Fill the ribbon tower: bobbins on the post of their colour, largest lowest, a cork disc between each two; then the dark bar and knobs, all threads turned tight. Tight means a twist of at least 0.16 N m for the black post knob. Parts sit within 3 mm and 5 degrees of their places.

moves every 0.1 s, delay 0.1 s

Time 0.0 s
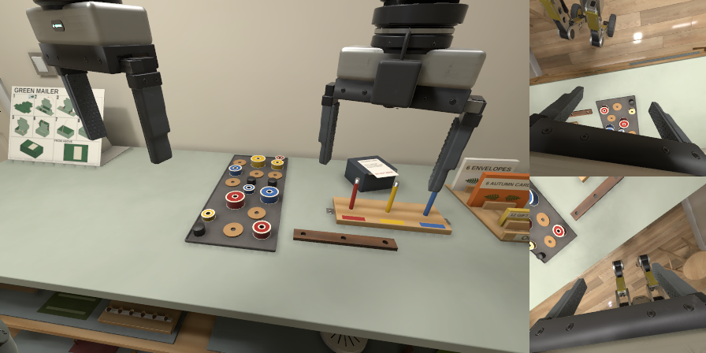C531 R532537316500600500585500448110e575495259 L460529318500600500415500552110e398490283 E531531

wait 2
L500500503501498499500
L499501507502494498500
L499502512502490496500e495509505
L498502517503487495500e493513509
L497503522504483494500e492515509
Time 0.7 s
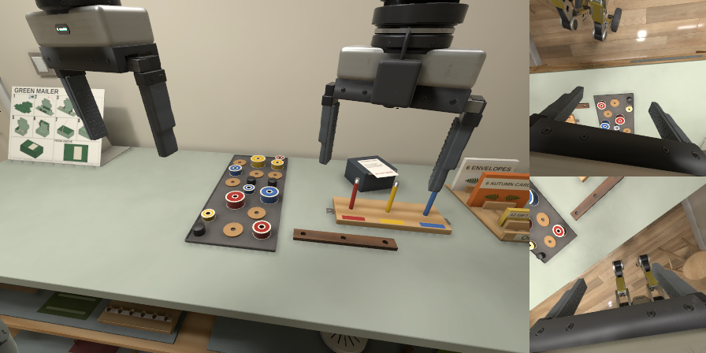C531 R532537316500600500585500448110e575495259 L459530323505600504408503540110e397494285 E531531

L497504526504479492500e491517509
L497505529504476490500e491521511
L496507533504473489500e491524512
L496509537503470488500e491527513
L495511539502468486500e492530515
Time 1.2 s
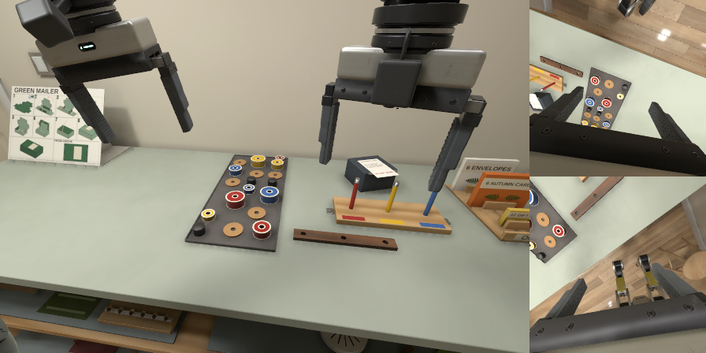C531 R532537316500600500585500448110e575495259 L458533340519597516402520494110e392505292 E531531

L495513542501466484500e493532515
L495516543500464483500e495534515
L496519544498463483500e498537517
L498521544497462482500e501538518
L499524543496462481500e503538517
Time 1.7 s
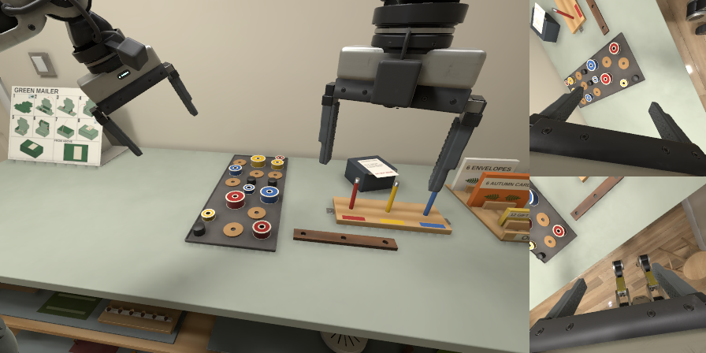C531 R532537316500600500585500448110e575495259 L455543363533589532439546436110e390525301 E531531

L501526542495463481500e505539516
L504529540494464481500e508540517
L506531538493465480500e512540515
L509531536493466480500e514537514
L512531532493468481500e516533513
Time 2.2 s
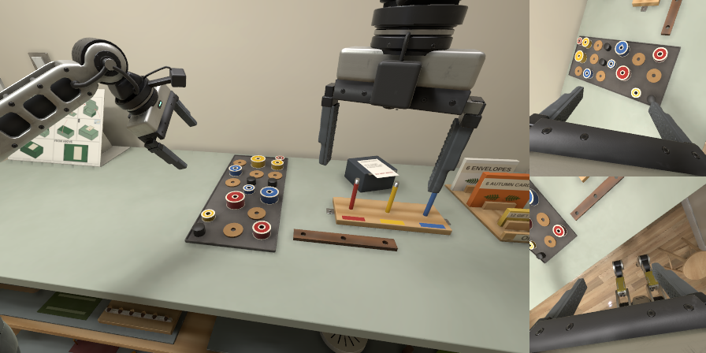C531 R532537316500600500585500448110e575495259 L458559385538581546511545411110e396546309 E531531

L515530529494471482500e518532512
L517529525494473483500e519531510
L518528521494475484500
L519525518494478485500
L520523515495480486500
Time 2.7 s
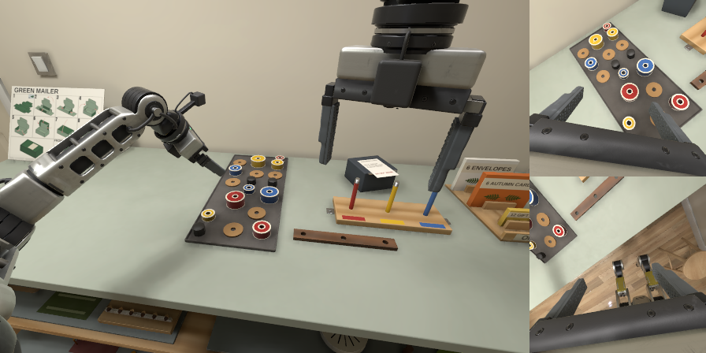C531 R532537316500600500585500448110e575495259 L467574398538575555563522426110e406562315 E531531

L520521512496483488500
L518517510496486489500
L516514508497488491500
L513510506498490493500
L510508504498493495500
